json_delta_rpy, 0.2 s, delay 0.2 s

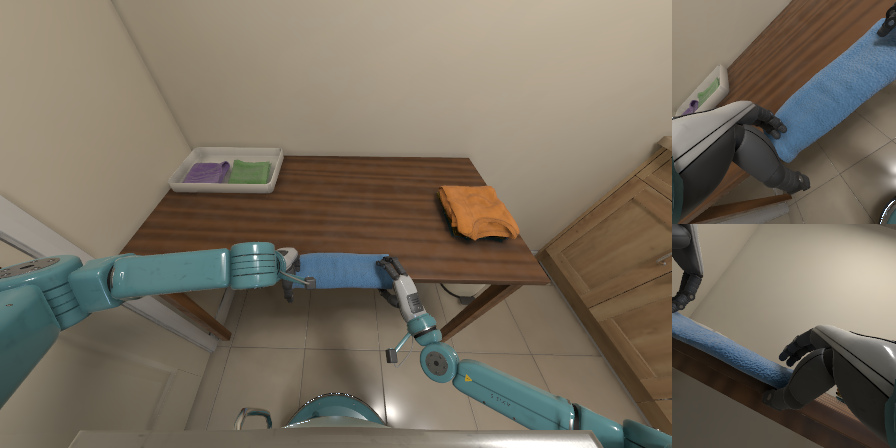R 443 -121 809, 75 41 -52, 57 -1 82, 53, tips 15 14 125, 21 81 125, 4 83 125. L 411 108 837, -14 -4 -99, -99 -1 14, 73, tips 15 -3 125, 21 -91 125, 4 -90 126. Base. Head 0 49. Camera 150 0 1353, 66 0 -75, 0 -100 0

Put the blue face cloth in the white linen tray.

{"right": {"position": {"x": -2.5, "y": 0.4, "z": 1.4}, "grip": 0.41, "thumb": {"thumb_x": 0.0, "thumb_y": 3.1, "thumb_z": 0.1}, "index": {"index_x": 0.0, "index_y": -4.5, "index_z": 0.0}, "middle": {"middle_x": 0.0, "middle_y": -2.0, "middle_z": 0.0}}, "left": {"position": {"x": -0.3, "y": 0.0, "z": -4.7}, "rotation": {"roll": 0.1, "pitch": -7.4, "yaw": 0.0}}}
